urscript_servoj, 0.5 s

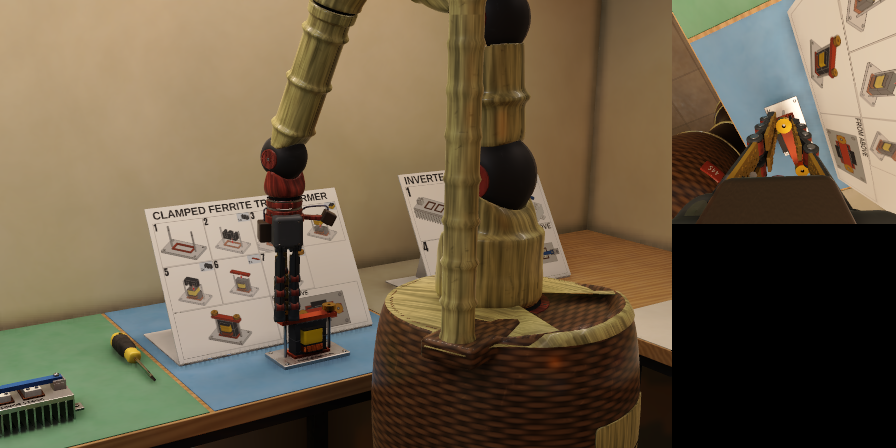R joints 0 4 42 111 0 23 -52, 446 1 904, 1 0 -100, 78 -62 1, 24. Torso joints 263. Base. Camera -587 1155 1420, 60 -76 -23, -78 -62 0
servoj([-0.0015, 0.0618, 0.7324, 1.9299, -0.0012, 0.4017, -0.8996])
rq_move(210)
set_torso([0.263])
set_base([0.000, 0.000, 0.0000])

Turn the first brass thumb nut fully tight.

servoj([-0.0040, 0.0617, 0.7332, 1.9309, -0.0049, 0.4018, -0.7931])
rq_move(255)
set_base([0.000, 0.000, 0.0001])
